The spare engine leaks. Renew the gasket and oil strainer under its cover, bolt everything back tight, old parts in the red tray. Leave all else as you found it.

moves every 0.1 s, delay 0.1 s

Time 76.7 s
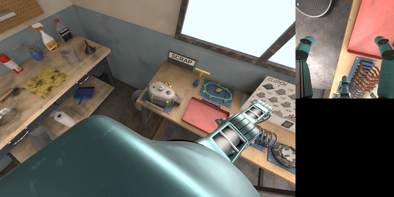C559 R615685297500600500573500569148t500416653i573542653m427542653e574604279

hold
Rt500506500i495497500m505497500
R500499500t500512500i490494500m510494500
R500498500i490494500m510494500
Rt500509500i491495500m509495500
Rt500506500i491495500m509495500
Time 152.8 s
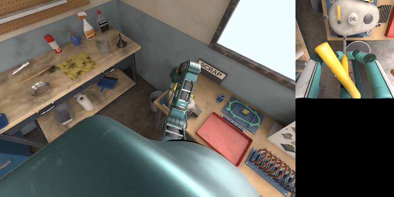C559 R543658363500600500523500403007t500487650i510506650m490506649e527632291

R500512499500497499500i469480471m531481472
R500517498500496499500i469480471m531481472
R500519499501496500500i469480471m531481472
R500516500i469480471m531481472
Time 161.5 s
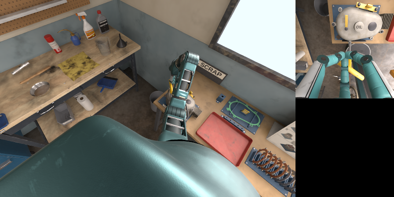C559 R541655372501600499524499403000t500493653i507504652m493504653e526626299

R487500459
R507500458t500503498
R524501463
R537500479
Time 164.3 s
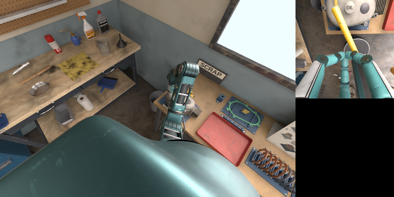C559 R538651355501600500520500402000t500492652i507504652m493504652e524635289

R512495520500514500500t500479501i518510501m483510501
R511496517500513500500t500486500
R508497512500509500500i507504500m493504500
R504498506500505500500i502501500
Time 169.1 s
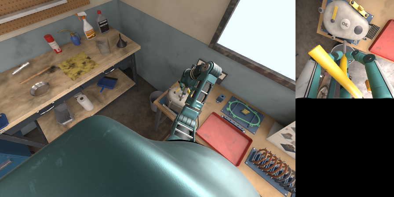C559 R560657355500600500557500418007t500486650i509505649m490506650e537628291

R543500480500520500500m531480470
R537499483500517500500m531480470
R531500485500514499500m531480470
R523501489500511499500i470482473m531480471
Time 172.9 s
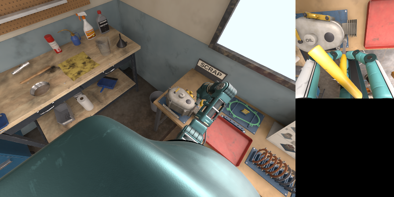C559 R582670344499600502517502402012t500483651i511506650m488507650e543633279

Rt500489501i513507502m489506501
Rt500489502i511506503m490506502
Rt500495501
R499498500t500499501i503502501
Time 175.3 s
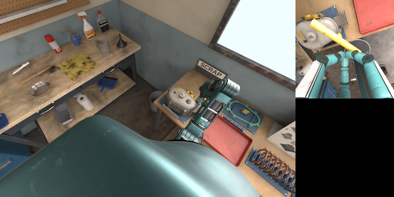C559 R579655334500600500490500401001t500492653i509505652m492505653e540636277

R538500520i496498500m504498499
R528500533i498499499m504497498
R509500541t500506497i495497497m508496496
R491500542
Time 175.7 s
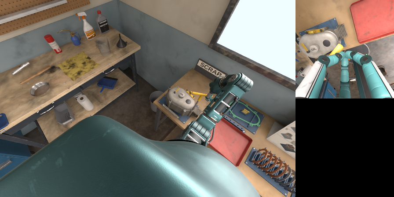C559 R592655343499600499490499401000t500493654i508505653m493504654e548628282

R473499534t500506497i495497497
R462499521t500506497
R457499502
R460500484
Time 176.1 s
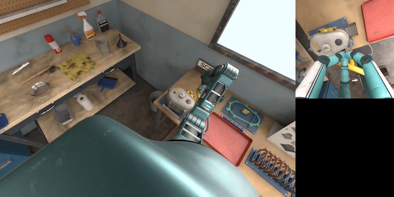C559 R581655354500600500490500401000t500493653i507504653m493504654e545625289

R472500468i495497497m507496496
R487500459t500505497
R507500458
R523501464
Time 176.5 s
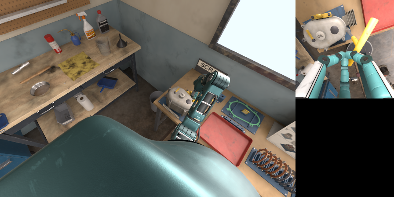C559 R572655342501600500490501401000t500493653i507504653m493504654e538634282

R537501478m506496496
R543500495
R540500514t500505497
R531500529
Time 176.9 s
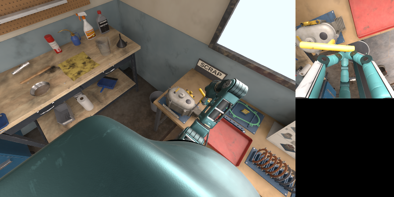C559 R586655335500600500490500401000t500493653i507504653m493504654e544634278

R514500539
R497499543t500504498m506497497
R478499537
R466499525
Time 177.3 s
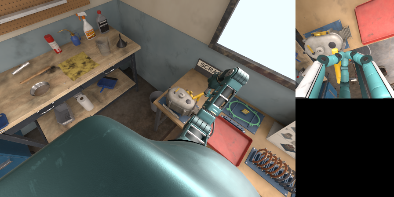C559 R590655350500600499490499401000t500493653i507504653m493504654e549625287

R458500507
R458500489t500515491i483490488m518489486
R468500472t500526482i470483474m532482471
R482500462t500534474i462478461m539477458
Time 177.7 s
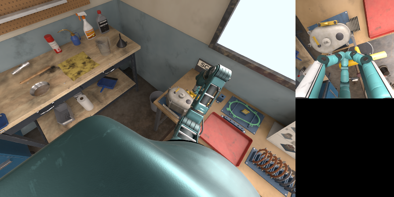C559 R574655351501600500490500401000t500493652i506504652m494503653e541629288

R502500458i463479462
R518500462
R533500474i464479463
R541500489t500528480i469482471m534481468
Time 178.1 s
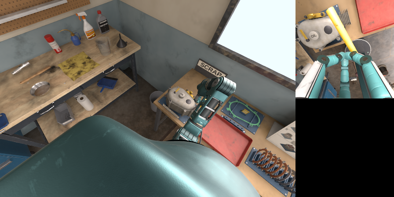C559 R576655336501600500490500401000t500494652i505503651m495503652e539636278

R542500508t500522485i475486479m528484476
R535501525t500516490i482490487m520488485
R520500537t500509494i490494493m513493491
R503499542t500503498i499499499m504498498
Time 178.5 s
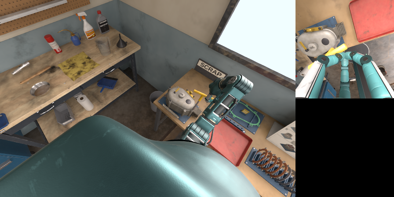C559 R592655340500600500490500401000t500494652i506503651m494503652e548630281

R483499539t500502498i499500499m503498498
R468499530t500502498
R459500513
R458500495
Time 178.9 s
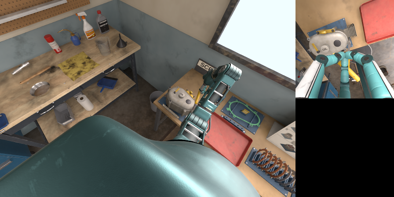C559 R584655354500600500490500401000t500492652i508504652m493504653e546624289

R465500477
R477500464
R496500458
R513500459
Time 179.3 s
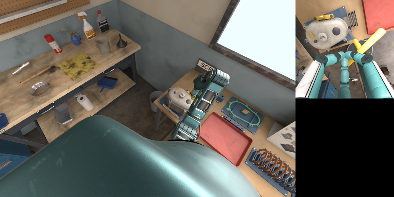C559 R572655344501600500490500401000t500492652i507504652m493504653e538633284

R529500470
R539501484
R542500503
R538500520
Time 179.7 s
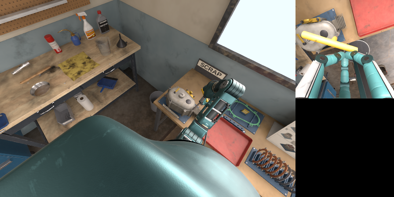C559 R584655334500600500490500401000t500492652i507504652m493504653e542635277

R525500534
R509500541i497498499
R488499540
R473499534
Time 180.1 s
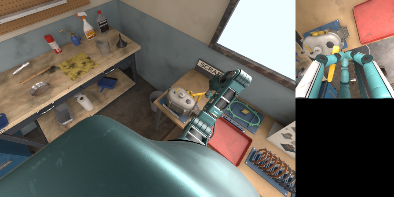C559 R592655347500600499490499401000t500492652i508504652m493504653e549626285

R462500518
R457500501
R461500481
R472500469
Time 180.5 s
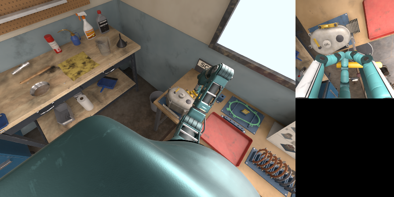C559 R577655353500600500490500401000t500492652i507504652m493504653e542627289

R487500465
R499500468
R506500476
R508500484
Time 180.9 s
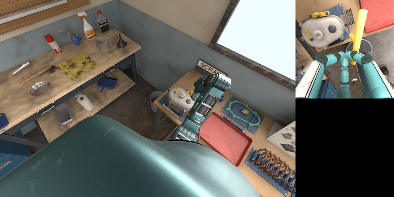C559 R572654340501600500490500401000t500492652i507504652m493504653e537635281

R504494494
R500488500
R498490503
R499496501
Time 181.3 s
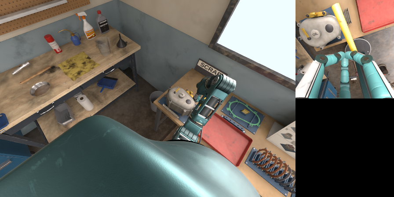C559 R573651337500600500490500401000t500492652i507504652m493504653e538635279

hold
hold
R505498504500503500500
R511497508500506500500t500497500i502501500m498501499
R516496512500508500500t500485501i511506501m487507501
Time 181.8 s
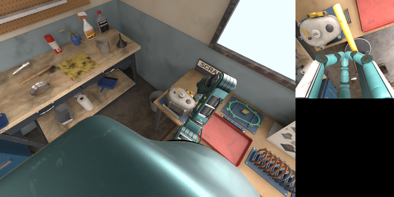C559 R573651338500600500488500401000t500492652i507504652m493504653e539635281

R518495514500508500500t500479501i517510501m481511501
R516495512500508500500m483510501
R512497508500506500500
R506498504
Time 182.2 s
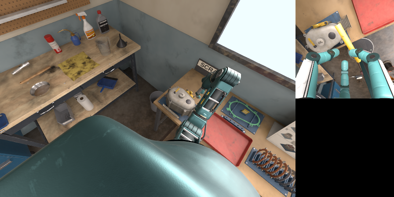C559 R580649343500600499477499403033t500473653i520512653m478512653e543630285

Rt500500499m499500500
Rm501500499
Rt500501500
R501501500i500500499
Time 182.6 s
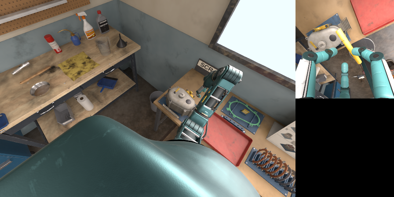C559 R582648344500600500475500403041t500471652i524514653m475515653e544629286

R503502498502499502500
R506503495505498504500t500501500
R507508493507497505500i499500500m501500500
R507515493506497505500
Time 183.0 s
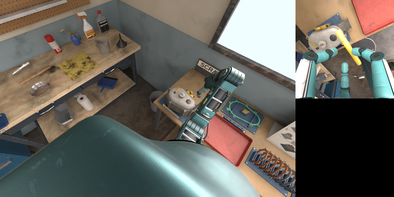C559 R583649343497600503476502403040t500472652i524514652m475514652e545630284

R503524496504498504500
R500529500t500503500i498499500m502499500
R499531501t500508500i494496500m507496500
R500529501t500503499i496498499m504498499
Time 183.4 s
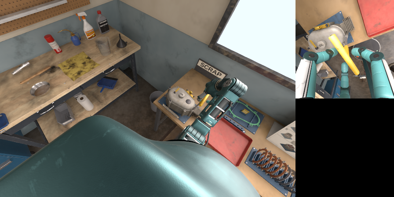C559 R584658342492599509479507403038t500473652i523514652m476514652e544633279

R500525499t500513495i482490492m517490492
R501518499t500503500i498499500m502499500
R501510499i499499502m501499502
Rt500496503i507504504m493504504
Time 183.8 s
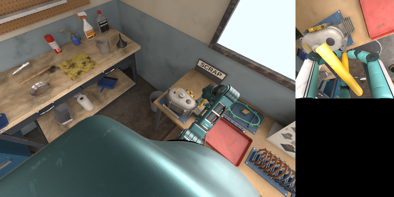C559 R584668342492599509479507403013t500483650i512507649m487507649e542636276

Rt500510495i486492493m513492493
Rt500519490i476486484m524486484
Rt500503501i497499501m502499501
Rt500501500i499500500m502499499
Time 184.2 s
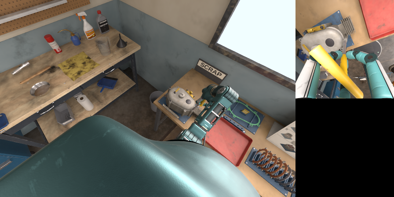C559 R584669342492599509479507403009t500485650i509505649m489506649e542636275

Rt500514493i484491490m517490489
Rt500526482i470483473m531482473
Rt500528480i468481470m533481470
R499499501499500499500i470482472
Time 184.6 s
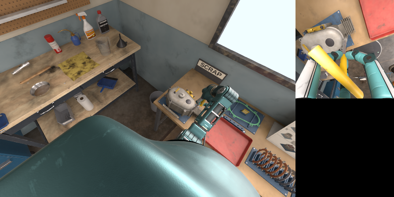C559 R584669342492599509479507403007t500486650i509505649m489506649e542636276

R497499503497500497500t500527481
R495499505496499496500
R494499506495500495500
R493498506495497495500
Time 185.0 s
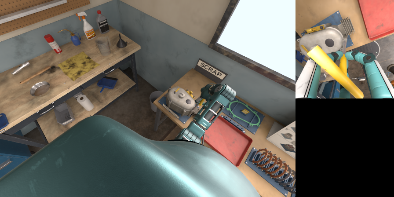C559 R583669343495600505479504402007t500486650i508505649m490506649e541636277

R495499504497480496500
R498499501499462498500
R501500499500453500500
R502500499500451500500
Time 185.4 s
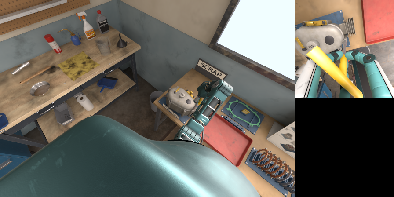C559 R582669344500600500506500400007t500486650i508505649m490506649e542634280

R501499500500450500500
R500498501500453500500
R500498501500470501500
R500499500i471483473m531481471
